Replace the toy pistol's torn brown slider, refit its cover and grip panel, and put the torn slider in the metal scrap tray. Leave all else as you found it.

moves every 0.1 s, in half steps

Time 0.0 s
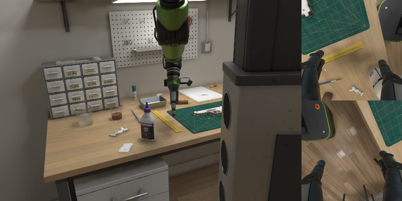C519 R644596487500600500512500599126t500425646i512574647m488574647e631508426 L523596504500600500487500401126t500575645i512426647m488426647e517507442

R499498498 L499498498
B503497504
B511490515
B522481531
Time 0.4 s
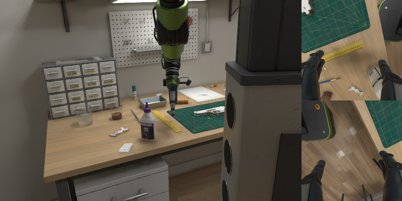C519 R642595491500600500510500600126t500425646i512574647m488574647e632508428 L521596505500600500490500400126t500575645i512426647m488426647e518507443

B533473546
B541466557
B547462563
B550460567
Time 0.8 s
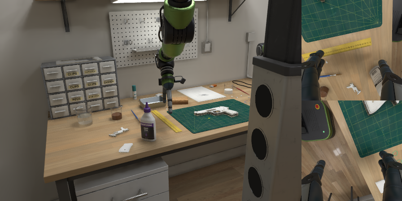C519 R638596519500600500493500600126t500425646i512574647m488574647e636507453 L516596513500600500507500400126t500575645i512426647m488426647e522506450

B549461566
B544464561
B537470552
B528477540
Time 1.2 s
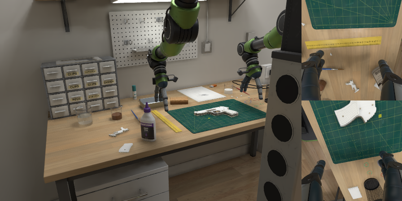C519 R628596545500600499477501597126t500425646i512574647m488574647e637508480 L509596519500600500523500403126t500575645i512426647m488426647e525507457

B517486525
hold
hold
hold
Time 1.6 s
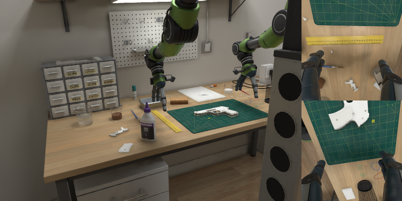C519 R625596549500600500474500597126t500425646i512574647m488574647e637508486 L507596519500600500526500403126t500575645i512426647m488426647e526507458

hold
hold
hold
hold
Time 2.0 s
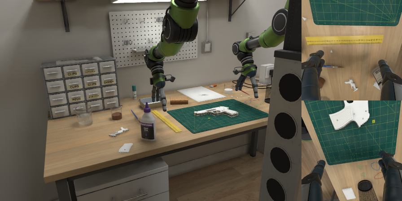C519 R625596549500600500474500597126t500425646i512574647m488574647e637508487 L507596519500600500526500403126t500575645i512426647m488426647e525507459

hold
hold
hold
hold
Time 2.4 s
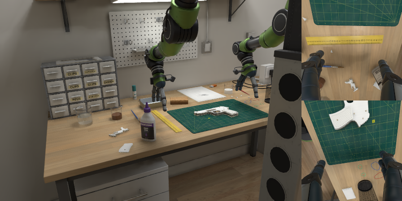C519 R625596549500600500474500597126t500425646i512574647m488574647e637508487 L507596519500600500526500403126t500575645i512426647m488426647e526507459

hold
hold
R498494504516518504500t500506500i500494500m500494500 L516496504514518504500t500494500i500506500m500506500
R496486506530536507500t500512500i500488500m500488500 L532494509526540507500t500488500i500512500m500512500
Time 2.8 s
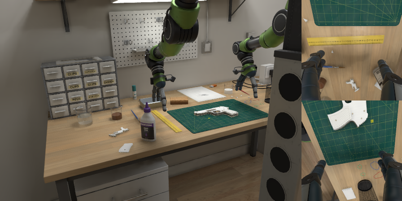C519 R625596550499600503478497597124t500429646i512570647m488570647e637508486 L507596519499600503522503403125t500572646i512430647m488430647e526507459

R492478510534560509500t500511500i500489500m500489500 L552490515524562507500t500488500i500512500m500512500
R490472516524574509500t500511499i500490499m500490499 L563486522514576506500t500489500i500511500m500511500
R487468524508584508500t500503500i500499500m500499500 L567486528502584506500t500489500i500511500m500511500
R485468532494588510500t500514501i500490501m500490501 L567490532494588506500t500489500i500511500m500511500
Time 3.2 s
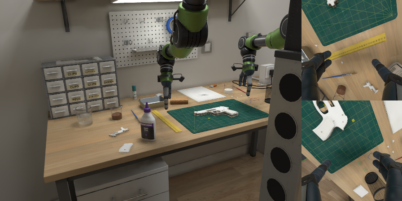C519 R623592552499599516517485597103t500440646i512560647m488560647e640512478 L517594523499599511482511402095t500557646i512445647m488445647e532511452

R483468536482588508500t500504500i500495500m500495500 L569490534488588504500t500489500i500510500m500510500
R483466536474586505500t500512501i500490501m500490501 L573488536484588504500i500506500m500506500
R485466532476584505500t500498499i500500499m500500499 L575486534484588504500t500499500i500502500m500502500
R487466526482576504500 L575486532486588504500t500494500i500505500m500505500
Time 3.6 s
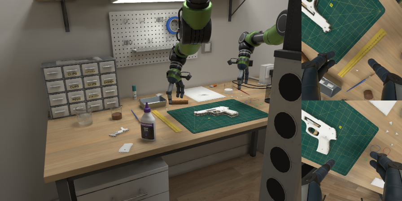C519 R620587558501600504559496581088t500448646i512552647m488552647e640509486 L528593529500600503439503421080t500549646i512452647m488452647e538508458

R492476514490556502500 L575486530492588504500t500482498i500514499m500514499
L575486530496588502500t500496500i500503500m500503500
L573486530498590500500t500505500i500497500m500497500
L573486532500590500500i500493500m500493500
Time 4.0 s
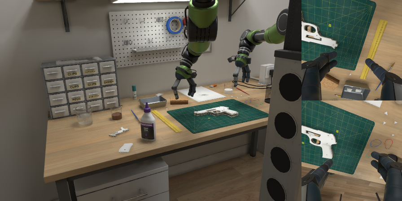C519 R620585559501600500573499568093t500445645i512554647m488554647e641508488 L540591534500600500409500458071t500544646i512456647m488456647e544507460

L571488532500590500500
L573488532502590500500
L571488530502590500500
L573486530502590500500
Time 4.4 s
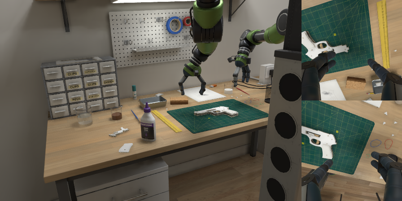C519 R620585560501600500573499568093t500445645i512555647m488555647e641508488 L551589539500600500400500506077t500548646i512453647m488453647e549508458

L571486530500590500500
L573488530500590500500
L571488532500590498500
L571488532502590498500
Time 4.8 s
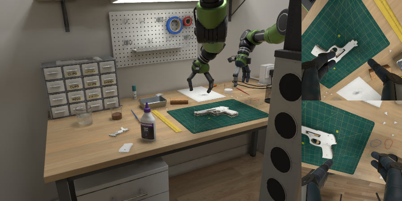C519 R620585560501600500573499568093t500445645i512555647m488555647e641508488 L563587545500600499415500552077t500548646i512453647m488453647e552508456

L571486532502590498500
L571486530502588500500
L569486530502584500500
L561488528502576500500
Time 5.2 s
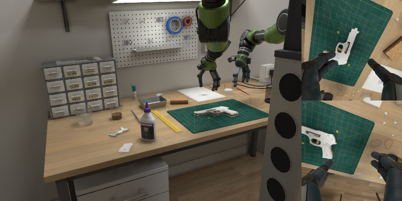C519 R620585560501600500573499568093t500445645i512555647m488555647e641508488 L574586550499600499448500585077t500548646i512453647m488453647e554508456

L542492519502554498500
hold
L508496502
hold
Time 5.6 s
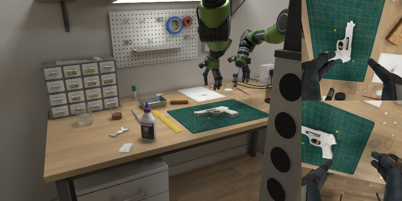C519 R620585560501600500573499568093t500445645i512555647m488555647e641508488 L578585552500600500464500593077t500548646i512453647m488453647e555508457

hold
hold
L498498498500500500500
hold
R498496496502500500500
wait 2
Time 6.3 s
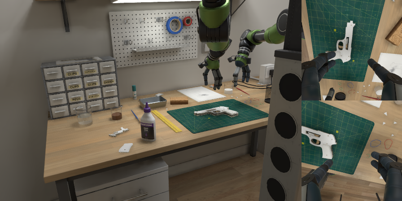C519 R620585560501600501573499568093t500445645i512555647m488555647e641508487 L578585552500600500464500593077t500548646i512453647m488453647e555508457

hold
hold
R498502498 L500502498
R498514498e500512506 L500514498e500514504
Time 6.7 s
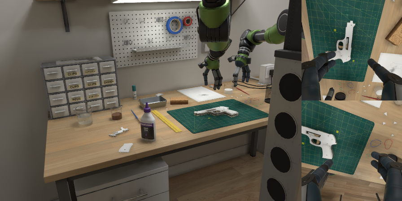C519 R620585559501600501573499568093t500445645i512555647m488555647e641508487 L578585552500600500464500593077t500548646i512453647m488453647e555508457

R498530498e500530506 L500532498e500532504
R500550498e500546506 L498550496e500548504
R500564498e500552508 L498566496e502552506
R500564498e500552508 L498564498e502554506
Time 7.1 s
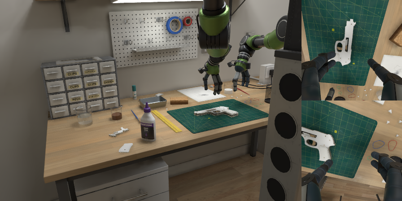C519 R620593559501600501573499568093t500445645i512555647m488555647e641514487 L578593552500600500464500593077t500548646i512453647m488453647e555513457

R498562498e500554506 L500562498e502554506
R498556498e500556504 L500556498e500556504
R498556498e500556504 L500556496e500556502
R500554496e500556504 L498554498e500556502
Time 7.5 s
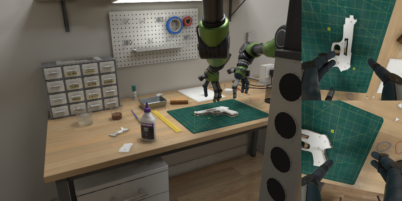C519 R620602559501600501573499568093t500445645i512555647m488555647e641523488 L578603552500600500464500593077t500548646i512453647m488453647e555522457

R500548498e500556502 L498548498e500556502
R500536498e500552500 L498536498e498552500
hold
hold
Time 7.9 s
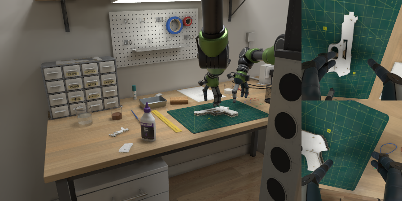C519 R620608560501600501573499568093t500445645i512555647m488555647e641531487 L578608552500600500464500593077t500548646i512453647m488453647e555531457

hold
hold
L500516492500502500500
L502530488500504500500
L502538486500506500500
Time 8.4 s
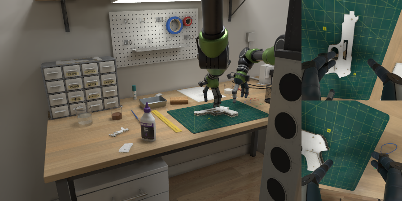C519 R620608559501600501573499568093t500445645i512555647m488555647e641532487 L578610551500600500465500594077t500548646i512453647m488453647e555531457

L500536490
L500528494
L500520496
L500516498
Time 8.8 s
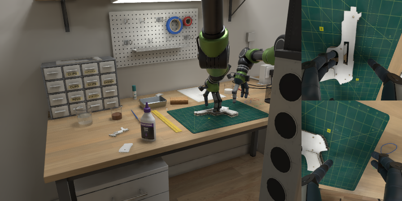C519 R620608560501600501573499568093t500445645i512555647m488555647e641532487 L578615550500600500467500594077t500548646i512453647m488453647e555531457

L498512498
L498514498
L498514496
L498512496
